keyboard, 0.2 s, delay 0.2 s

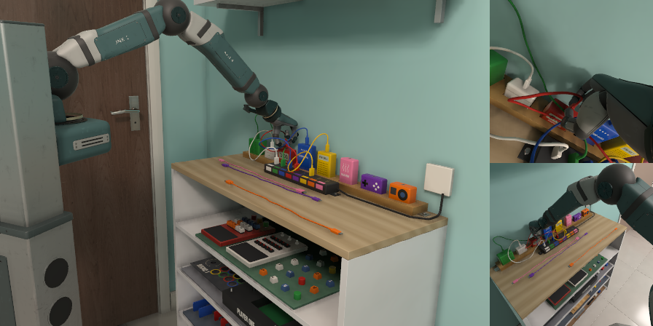R 148 294 1432, 10 98 16, 87 -16 47, 2, tips 18 34 107, 18 57 109, 7 46 62. Base. Camera 376, 0 24 97, 100 -1 0

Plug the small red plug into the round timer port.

> d1 k1 q1 l1 x2 index 0 2 1
